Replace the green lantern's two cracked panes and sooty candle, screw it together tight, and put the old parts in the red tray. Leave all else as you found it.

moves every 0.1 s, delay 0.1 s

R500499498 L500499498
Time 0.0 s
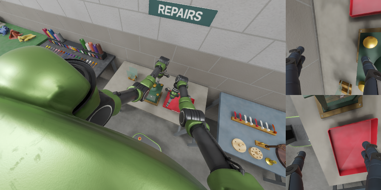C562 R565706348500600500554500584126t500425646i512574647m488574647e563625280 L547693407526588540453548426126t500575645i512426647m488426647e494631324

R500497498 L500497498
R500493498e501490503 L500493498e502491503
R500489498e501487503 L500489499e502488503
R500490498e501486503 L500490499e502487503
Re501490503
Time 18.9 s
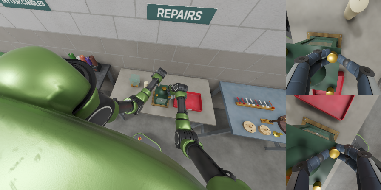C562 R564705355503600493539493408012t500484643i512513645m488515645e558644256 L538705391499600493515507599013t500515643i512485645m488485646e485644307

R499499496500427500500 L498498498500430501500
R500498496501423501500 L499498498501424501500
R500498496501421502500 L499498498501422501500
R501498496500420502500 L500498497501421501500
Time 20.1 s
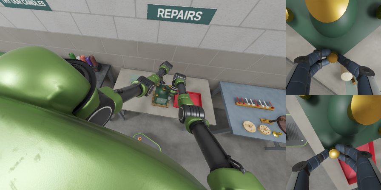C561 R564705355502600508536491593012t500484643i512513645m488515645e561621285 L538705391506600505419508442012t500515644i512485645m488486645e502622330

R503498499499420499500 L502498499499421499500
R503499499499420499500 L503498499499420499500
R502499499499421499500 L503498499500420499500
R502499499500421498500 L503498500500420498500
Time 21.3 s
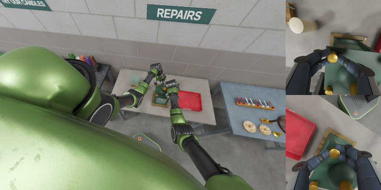C561 R564705355492600495414491450012t500485643i512513645m488515646e552640264 L538705391490600499599510495012t500515644i512486645m488486645e484639317

R498498500502433499500 L499498501502429498500
R499498499503447499500 L499498501503439498500
R499498499502466499500t500525487m500478490 L499498501503458498500
R499498499502481500500
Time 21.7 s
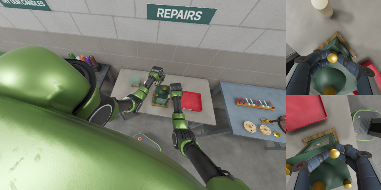C562 R564705355497600493465492407012t500485643i512513645m488515646e554644256 L538705391493600494578509562012t500515643i512486645m488486645e482644309

hold
hold
hold
hold
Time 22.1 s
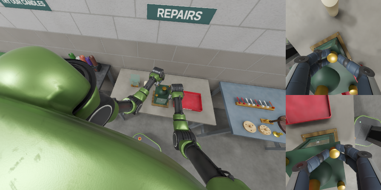C562 R564705355498600493475493403012t500485643i512513645m488515646e555645255 L539705391495600495568507573012t500515643i512485645m488486645e483645308

Rt500519491i500485493m500483493 Lt500480491i500517493m500516493
R499498498500502500500t500507498i500495498m500494498 L499498500501502500500t500493497i500506498m500506498
R499498498500504500500t500499500i500501500m500501500 L499497500501504500500t500501500i500499500m500499500
R499497499500508500500t500498500i500502500m500502500 L500497500501509500500t500502500i500498500m500498500
R500497499500516500500t500498499i500503500m500503500 L500496499500520500500t500502500i500497500m500497500
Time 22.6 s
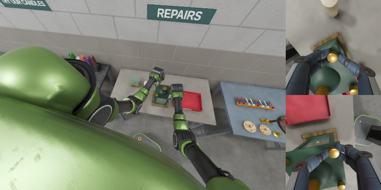C561 R564704355498600493473493404016t500482644i512515645m488516646e555645255 L538704391495600495570507571016t500518644i512484646m488484646e483645308

R500497499500526500500m500503500 L500496499500535500500t500502500i500497500
R501497498500543500500t500499500m500502500 L500496498500552500500
R501497498500559500500 L500497498500565500500i500499500
R501497498500571499500 L501496498500573499500
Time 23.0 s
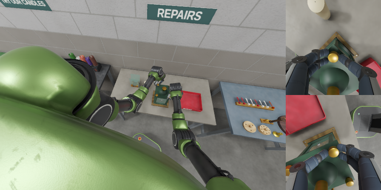C561 R564704355495600494447492416021t500480644i512517645m488519646e555644257 L538704391492600497590508542022t500520644i512481646m488482646e483644310

R501497498500577499500 L501496498500578499500
R501496499500579499500 L501496499499579498500t500500499
R501497499500580499500t500501499 L501497498499580499500t500499499
R501497498500580499500 L501497498499580499500
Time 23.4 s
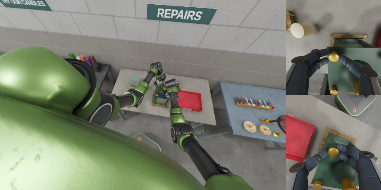C561 R564703355492600498403491478021t500479644i512517645m488519646e553640264 L538703391492600503593509465022t500521644i512481646m488482646e485639318

R501498498499580499500 L500498497499580499500
R501498497499580499500 L500498497499580499500
R501498497499580499500 L499498496499580500500
R500498496498580499500t500501500 L499497497499580500500t500498500
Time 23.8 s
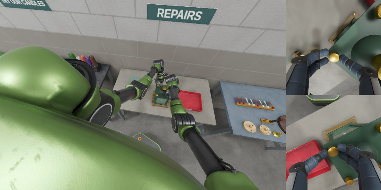C562 R564703355493600506425491566021t500480643i512517645m488519646e553628278 L538703391498600508526509404023t500521644i512481646m488482646e493627329

R500497496498580500500 L498497497499580501500
R500497496498580500500 L499497497499580501500t500497500
R500497497499580500500 L498498498499580501500t500496499
R499498497499580500500 L499498498499580501500
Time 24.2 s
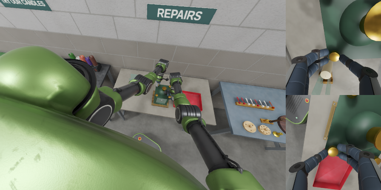C562 R564703355499600508488492599021t500480644i512517645m488519646e556621285 L538703391504600508456509411023t500521644i512481646m488482646e498622332

R499498498499580500500 L498498498499580501500
R499498498499580501500t500502500 L499498498500580501500
R499498498499580501500 L499498499500580501500t500497499
R499499498500580502500 L500499499501580502500t500497499
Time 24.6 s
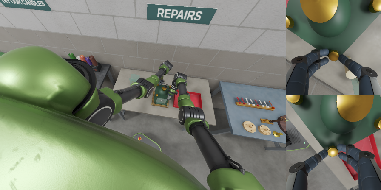C561 R564703355506600506565492576022t500479644i512517645m488519646e561622283 L538703391508600502404509473021t500520644i512481646m488482646e501624328

R499500498500580502500 L499499500501580502500
R499501498500580502500t500503499 L500500499501580501500
R499501498500580501500 L500501499501581501500
R499501498500580501500 L500501499501580501500
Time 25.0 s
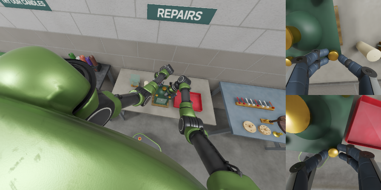C561 R564704355508600500600492503021t500480644i512517645m488519646e563633272 L538703391507600495415508552020t500519643i512481646m488482646e497634318

R500501499500580501500 L500501499501580501500t500499500
R500501499501580501500 L500501499501580500500
R500501499501578501500 L500501499502578500500
R500501500502571501500 L500501500502567499500
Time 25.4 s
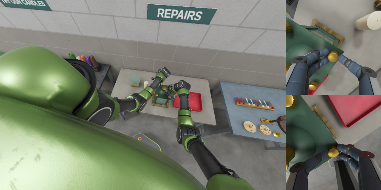C561 R564704355506600493569491428021t500480644i512517645m488519646e561641262 L539704391501600491482509598020t500519643i512481646m488482646e490642310

R500501500502561500500 L500500500502553499500t500499500
R500501500502542500500 L500500500502534499500
hold
Lt500501500
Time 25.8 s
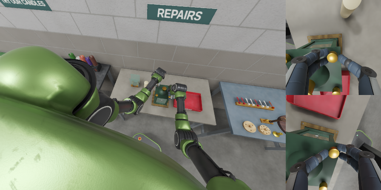C561 R564705355501600493515493401020t500481643i512517645m488519646e558644256 L539705391497600493536507593020t500518644i512481646m488482646e485645307

Rt500501500 L500499499t500501500
hold
R500499498500501500500
Rt500499500
hold
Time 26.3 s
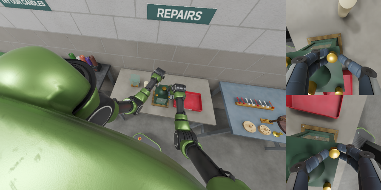C561 R564705356501600493510493401019t500481644i512517645m488519646e557645255 L538705392497600494540507592021t500519644i512481646m488482646e484645307

hold
hold
Lm500500499
hold
L499499498
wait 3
Rt500500502i500499501m500497501 Lt500500502i500502501m500501502
R500499499500499500500t500501502i500498501 L500499498500499500500t500499502i500503501
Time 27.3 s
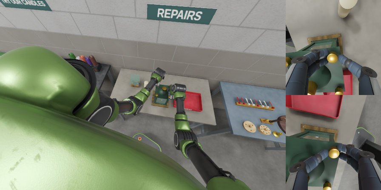C561 R564705356500600493509493401020t500480644i512517645m488519646e557645255 L538705391497600494540507592021t500519644i512481646m488482645e484645307

R500499499500496500500m500497500 L500499498500497500500m500502501
R500499499500492500500t500499500i500501500m500499499 L500499498500493500500t500501500i500501500m500501500
R500499498500480500500t500505498i500496499m500495498 L499499498500484500500t500494498i500505498m500506498
R499499498500466500500t500511496i500492497m500491497 L499499498500473500500t500488495i500510496m500510496
